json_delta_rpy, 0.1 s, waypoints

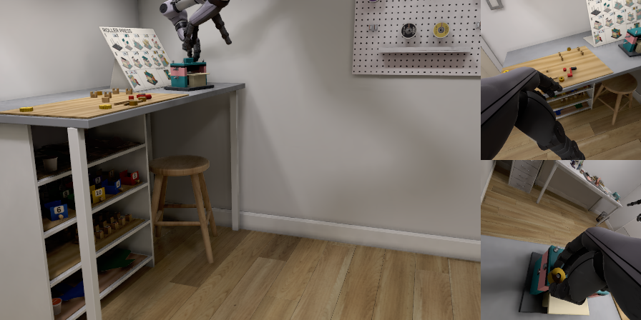R 361 -500 933, 0 0 -100, -67 74 0, 22, tips 15 27 124, 22 66 126, 5 64 126, -11 40 66, -27 37 59. L 159 199 1003, -11 -40 -91, -98 21 3, 96, tips 15 12 123, 26 -105 124, 5 -106 125, -16 -106 122, -40 -102 103. Base. Camera -93 1647 998, 11 -96 -24, -99 -11 -1

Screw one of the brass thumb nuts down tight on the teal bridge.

{"right": {"position": {"x": 0.5, "y": 0.4, "z": 0.2}, "rotation": {"roll": 0.0, "pitch": 0.0, "yaw": -4.5}, "grip": 0.07, "thumb": {"thumb_x": 1.0, "thumb_y": 7.0, "thumb_z": -2.0}, "index": {"index_x": -1.0, "index_y": -6.0, "index_z": -2.0}, "middle": {"middle_x": 0.0, "middle_y": -2.0, "middle_z": -2.0}, "ring": {"ring_x": 0.0, "ring_y": 0.0, "ring_z": -1.0}, "little": {"little_x": -0.3, "little_y": 0.3, "little_z": -0.9}}, "left": {"position": {"x": 0.4, "y": 0.7, "z": 0.1}}, "base": {"forward": 0.1, "left": 0.1, "turn_left": 0.0}}
